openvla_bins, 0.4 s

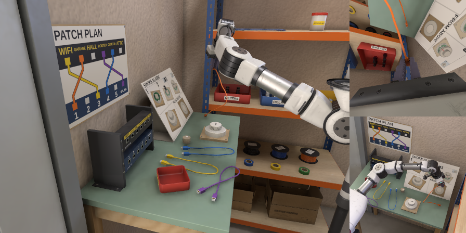R 202 -258 1235, -13 67 73, -96 11 -27, 12. Camera 1407, 0 -93 -37

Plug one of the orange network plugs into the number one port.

137 67 115 128 135 131 1
